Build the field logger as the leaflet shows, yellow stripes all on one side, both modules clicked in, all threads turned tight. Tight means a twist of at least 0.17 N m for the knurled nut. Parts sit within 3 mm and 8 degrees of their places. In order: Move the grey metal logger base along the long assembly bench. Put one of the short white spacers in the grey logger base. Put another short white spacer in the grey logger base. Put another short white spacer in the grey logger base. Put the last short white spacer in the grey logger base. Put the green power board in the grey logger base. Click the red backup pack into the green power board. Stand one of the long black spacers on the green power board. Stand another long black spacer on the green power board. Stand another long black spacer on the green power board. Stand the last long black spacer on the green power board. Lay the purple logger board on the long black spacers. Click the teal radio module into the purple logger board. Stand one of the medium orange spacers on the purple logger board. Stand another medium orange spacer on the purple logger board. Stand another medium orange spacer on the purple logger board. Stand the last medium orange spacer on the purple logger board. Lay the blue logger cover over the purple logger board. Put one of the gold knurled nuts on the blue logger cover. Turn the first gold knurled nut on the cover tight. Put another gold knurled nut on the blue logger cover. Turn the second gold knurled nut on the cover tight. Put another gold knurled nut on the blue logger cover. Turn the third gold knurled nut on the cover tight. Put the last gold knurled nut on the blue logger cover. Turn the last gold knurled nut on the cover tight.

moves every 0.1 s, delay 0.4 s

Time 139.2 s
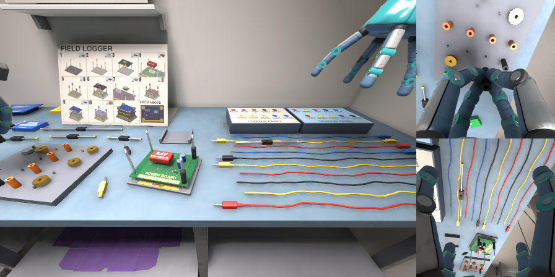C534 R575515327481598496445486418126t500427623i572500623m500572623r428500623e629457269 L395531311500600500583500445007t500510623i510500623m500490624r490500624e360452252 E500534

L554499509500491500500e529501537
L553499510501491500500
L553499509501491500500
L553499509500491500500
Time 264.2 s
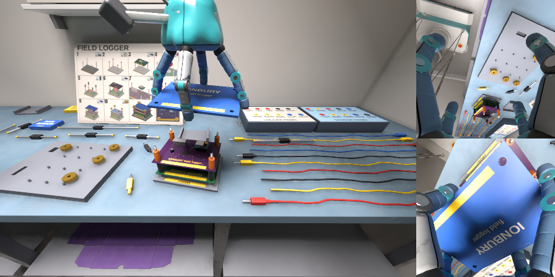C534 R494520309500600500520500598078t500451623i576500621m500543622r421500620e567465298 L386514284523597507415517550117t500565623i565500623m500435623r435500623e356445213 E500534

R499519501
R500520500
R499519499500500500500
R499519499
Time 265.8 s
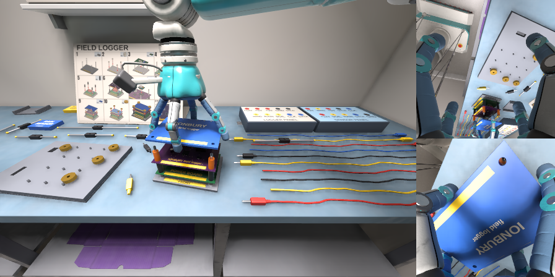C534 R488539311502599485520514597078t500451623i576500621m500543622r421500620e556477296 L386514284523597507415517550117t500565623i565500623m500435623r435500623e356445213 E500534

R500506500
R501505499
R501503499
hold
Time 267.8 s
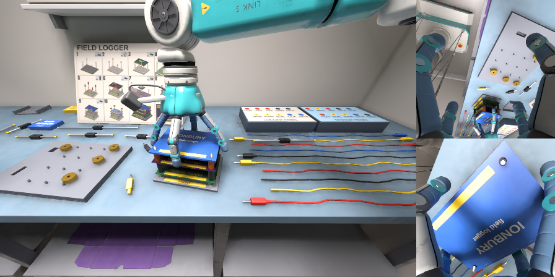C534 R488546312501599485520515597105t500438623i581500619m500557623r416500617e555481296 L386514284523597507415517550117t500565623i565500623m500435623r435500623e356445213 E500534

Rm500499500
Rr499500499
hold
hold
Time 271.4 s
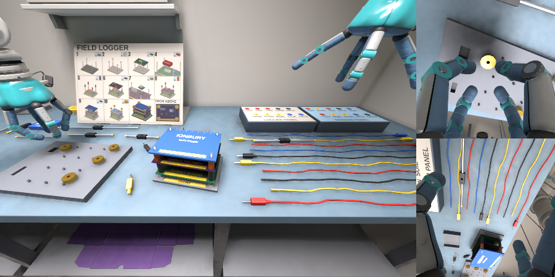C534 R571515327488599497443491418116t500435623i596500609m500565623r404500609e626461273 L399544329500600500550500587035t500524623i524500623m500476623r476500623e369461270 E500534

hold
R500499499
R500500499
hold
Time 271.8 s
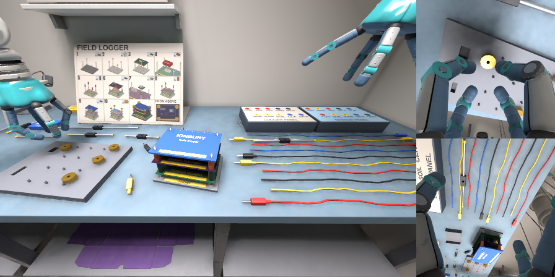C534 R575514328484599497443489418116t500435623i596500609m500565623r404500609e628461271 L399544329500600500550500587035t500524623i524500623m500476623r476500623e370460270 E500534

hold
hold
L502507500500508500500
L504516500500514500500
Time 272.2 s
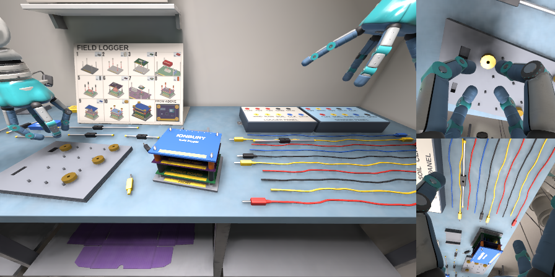C534 R575514328484599497443489418116t500435623i596500609m500565623r404500609e628461271 L399544329500600500550500587035t500524623i524500623m500476623r476500623e370460270 E500534

L503521500500511500500
L501521499
L500517499
R500498498 L500512499
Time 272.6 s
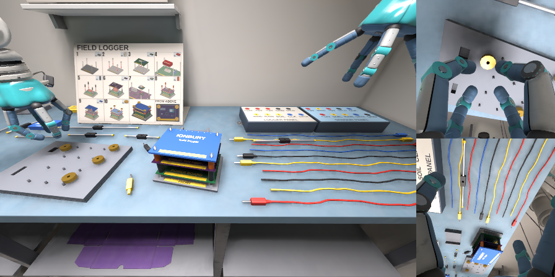C534 R575514328484599497443489418116t500435623i596500609m500565623r404500609e628461271 L399546329500600500554500584035t500524623i524500623m500476623r476500623e370461270 E500534

L500506499
hold
hold
Lt500496500i496500500m500504500r503500500
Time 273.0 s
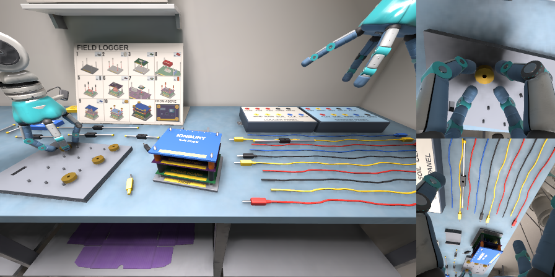C534 R575514328484599497443489418116t500435623i596500609m500565623r404500609e628461271 L400555329500600499562500579035t500524623i524500623m500476623r476500623e371466272 E500534

Lt500489500i489500500m500510500r511500500
Lt500496498i495500498m500506498r505500498
Lt500498500i498500500m500503500r502500500
Lt500500501i496500500m500502500r504500500
Lt500502501i502500501m500499501r502500501
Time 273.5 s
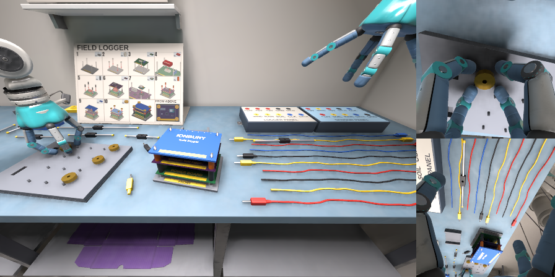C534 R575514328484599497443489418116t500435623i596500609m500565623r404500609e628461271 L400557329500600500561500579034t500524623i524500623m500476623r476500623e372467273 E500534

Lm500499500r504500500
Lt500497499i497500499m500503499
Lt500491496i488500495m500511495r509500495
Lt500486494i481500491m500518491r516500491
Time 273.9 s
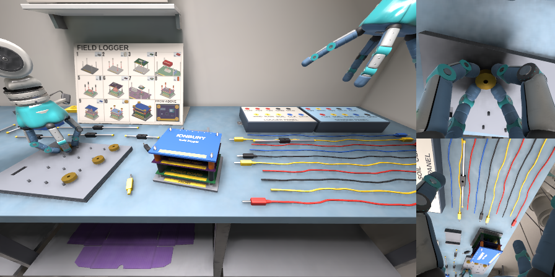C534 R575514328484599497443489418116t500435623i596500609m500565623r404500609e628461271 L400557329500600500561500579023t500519623i519500623m500482623r481500623e372467273 E500534

Lt500486493i480500489m500519489r518500489
Lm500518490r517500491
hold
Li481500490
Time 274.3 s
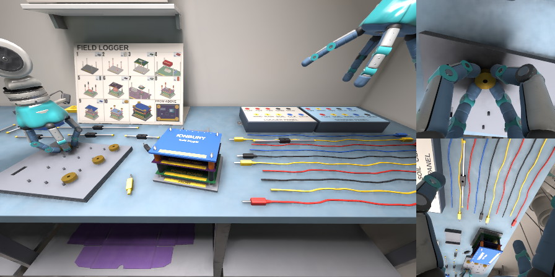C534 R575514328484599497443489418116t500435623i596500609m500565623r404500609e628461271 L400557329500600500561500579019t500517623i517500623m500484622r485500622e372467273 E500534

hold
hold
L500486500
L500472500
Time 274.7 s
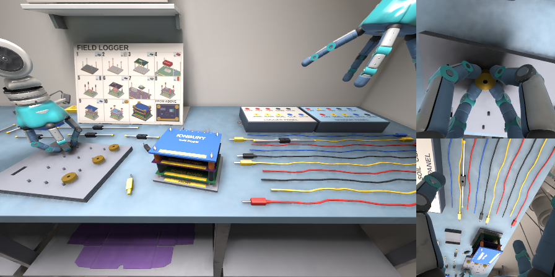C534 R575514328484599497443489418116t500435623i596500609m500565623r404500609e628461271 L400557329500600500561500579018t500516622i516500622m500485622r485500622e372467273 E500534

L501459499
L503452499500499500500
L515453499500492500500
L529461498500484500500e507479504
L542476497500477500500
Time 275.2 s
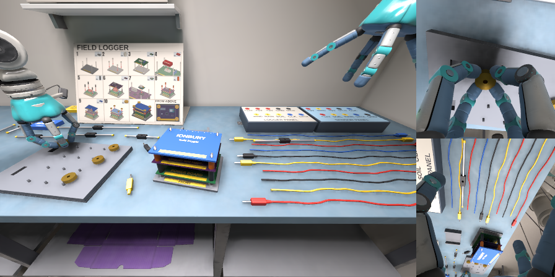C534 R575514328484599497443489418116t500435623i596500609m500565623r404500609e628461271 L400551329500600500561500579018t500516622i516500622m500485622r485500622e371465272 E500534

L550490496500471500500
L553497495500469500500
L554499495500469500500
L554499496501469500500
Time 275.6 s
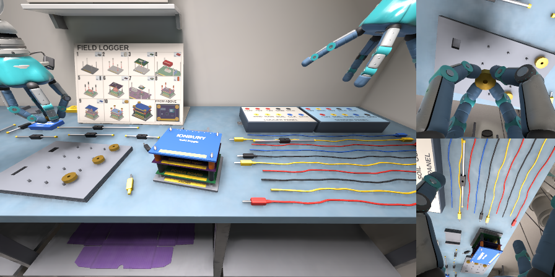C534 R575514328484599497443489418116t500435623i596500609m500565623r404500609e628461271 L407532328500600500552500586018t500516622i516500622m500485622r485500622e371455270 E500534

R500499499 L554499496501469500500
L553498496500469500500e535497523
L553498495500469500500
L554498495501469500500
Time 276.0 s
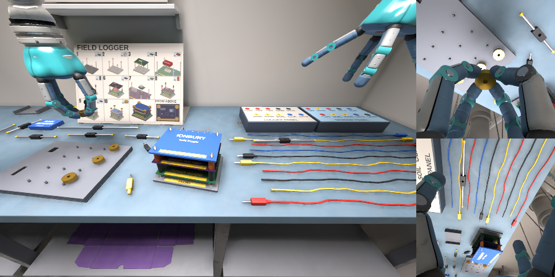C534 R575514328484599497443489418116t500435623i596500609m500565623r404500609e628461271 L430530327500600500509500600018t500516622i516500622m500485622r485500622e380454279 E500534

L553499496501470500500
L553499496500470499500
L553499495500469499500
L553498495501469500500
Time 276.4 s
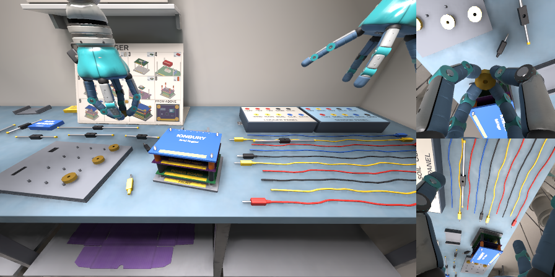C534 R575514328484599497443489418116t500435623i596500609m500565623r404500609e628461271 L454530325500600500463500593018t500516622i516500622m500485622r485500622e395453289 E500534

L554498496501469500500
L552498496501470500500e549499503
L549499496500472499500
L538503497500479499500
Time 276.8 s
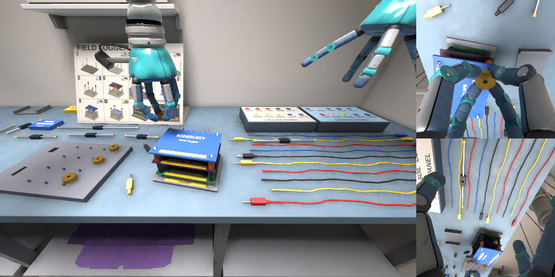C534 R575515328484599497443489418116t500435623i596500609m500565623r404500609e628461271 L477530323500600500426500567018t500516622i516500622m500485622r485500622e414454296 E500534

L524506497501486500500
L511504498501493500500
hold
hold
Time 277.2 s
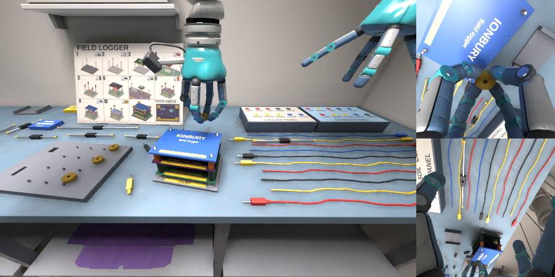C534 R575515328484599497443489418116t500435623i596500609m500565623r404500609e628461271 L500530321500600500404500528018t500516622i516500622m500485622r485500622e436455298 E500534

L499499499500500500500
hold
L498503496m499517491r516500492
L497507493
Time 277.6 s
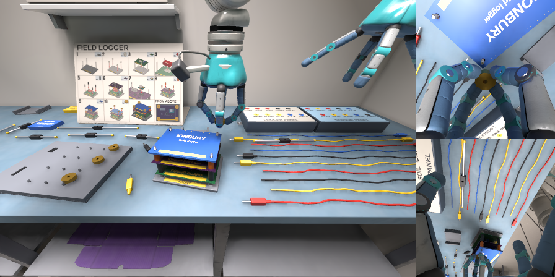C534 R575514328484599497443489418116t500435623i596500609m500565623r404500609e628461271 L507533321500600500401500515018t500516622i516500622m500485622r485500622e443457297 E500534

L497508494
L498507496m499517491
L499507497m499517491
L499506498m499517491
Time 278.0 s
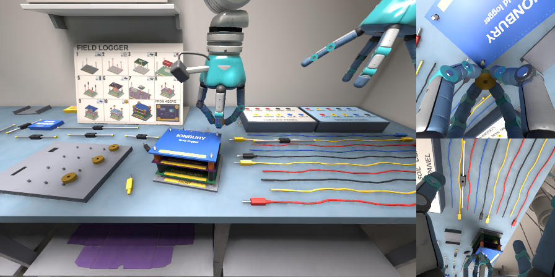C534 R575514328484599497443489418116t500435623i596500609m500565623r404500609e628461271 L507533320500600500401500515018t500516622i516500622m500485622r485500622e442457297 E500534

L500503499m499517491
Lm499517491
Lm499517491
Lm498517491
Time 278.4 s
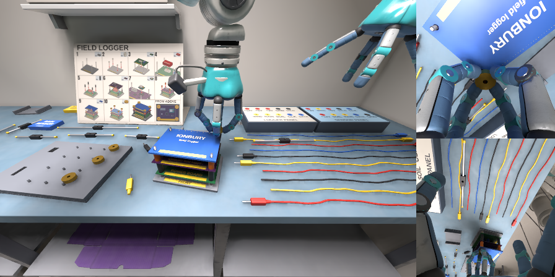C534 R575514328484599497443489418116t500435623i596500609m500565623r404500609e628461271 L506537319500600500401500515018t500516622i516500622m500485622r485500622e441459298 E500534

L500501499500504500500m498517491
L500501499500524500500m498517491
L500500499500546500500m498517491
L500501499499556500500m498517491
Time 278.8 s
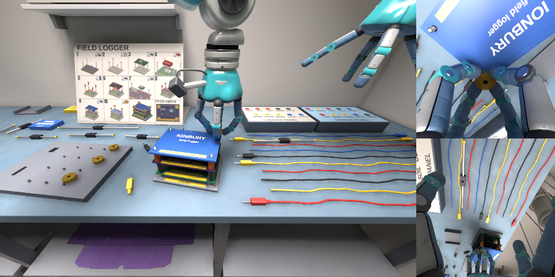C534 R575514328484599497443489418116t500435623i596500609m500565623r404500609e628461271 L506538319500600500401500515018t500516622i516500622m500485622r485500622e442459298 E500534

L500501499499559501500m498517491
L500500499500560501500m498517491
L500501499500559500500m498517491
L500501499500558500500m498517491
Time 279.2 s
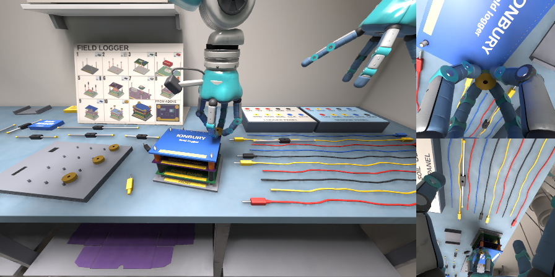C534 R575514328484599497443489418116t500435623i596500609m500565623r404500609e628461271 L506538319500600500412500548018t500516622i516500622m500485622r485500622e441460298 E500534

L500500500500559500500m498517491r516499491
L500501500499559500500m498517491r516499491
L500501500499559500500m498517491
L500500500500559500500m498518491r516499492
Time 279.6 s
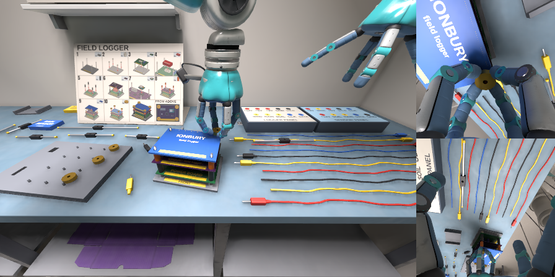C534 R575514328484599497443489418116t500435623i596500609m500565623r404500609e628461271 L506538319500600500481500598018t500516622i516500622m500485622r485500622e440463298 E500534

L500500500500559500500m498518491r516499492
L500501500500559500500m498518491r516499492
L501501500500559500500i481499489m498518490r516499491
L501500500500559500500i481499489m498518490r516499491
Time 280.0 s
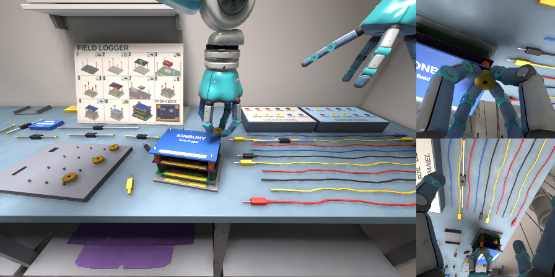C534 R575514328484599498443489418116t500435623i596500609m500565623r404500609e628461271 L506538319500600500564500577018t500516622i516500622m500485622r485500622e440465299 E500534

L501501500500558500500i481499489m498518490r516499491
L501501500500558500500i481499490m498518490r516499491
L501500500499559500500i482499490m497518491r517499491
L501500499499560500500i482499490m497518490r517499491
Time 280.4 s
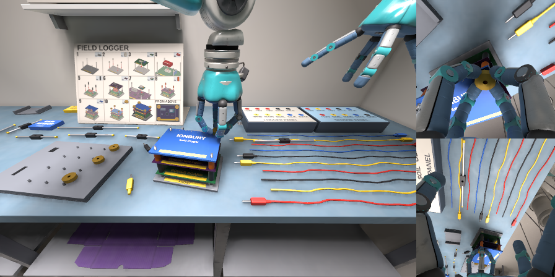C534 R575514328484599498443489418116t500435623i596500609m500565623r404500609e628461271 L506538319500600500600500499018t500515622i516500622m500484622r485500622e439466299 E500534

L501501499500559500500i482499490m497518490r517499491
L501501499500559500500i482499490m497518490r517499491
L501500499500559500500i482499490m497518490r517499491
L501500499500559501500i482499490m497518490r516499491
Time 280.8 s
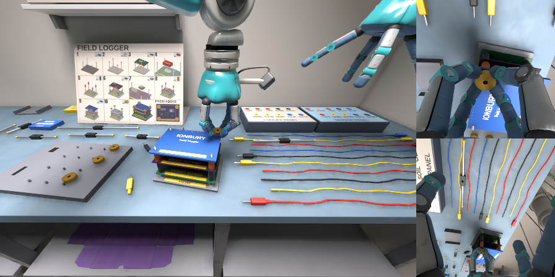C534 R575514328484599498443489418116t500435623i596500609m500565623r404500609e628461271 L506538319500600500563500422018t500516622i516500622m500485622r485500622e439467299 E500534

L501501499500559501500t500491495i486499493m498514493r513499493
L501501499499559500500t500497499i495500498m499505498r504500498
L501500499499555500500t500501500i501500500m500499500r499500500
L501500499500534500500t500502500i502500500m500498500r498500500
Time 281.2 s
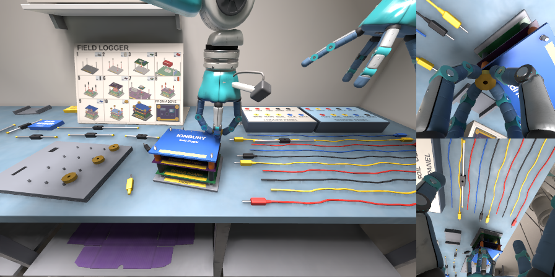C534 R575514328484599497443489418116t500435623i596500609m500565623r404500609e628461271 L506538319500600500480500402018t500516622i516500622m500485622r485500622e438468299 E500534

L501500498500508500500t500503500i503500500m500497500r497500500
L500500498500479500500t500503500i503500500m500496500r497500500
L500500499500457500500m500497500
L500499499500447500500
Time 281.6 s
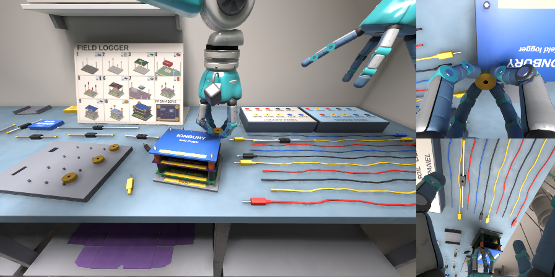C534 R575514328484599497443489418116t500435623i596500609m500565623r404500609e628461271 L506538319500600500413500451019t500517623i517500622m500484622r484500622e438469299 E500534

L500498499500445500500
L500498499501445500500
L500498500501445500500t500501500i501500500m500499500r498500500
L500498500501445500500m500498500
